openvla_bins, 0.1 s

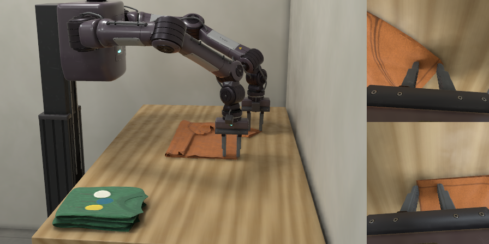R 165 106 1725, 1 96 28, -99 -2 11, 36. L 288 23 2011, 1 96 27, 99 2 -11, 35. Base. Camera 1393, -1 -96 -27

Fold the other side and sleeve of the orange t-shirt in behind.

128 129 129 128 128 128 84 128 130 129 128 128 128 81 128 128 128
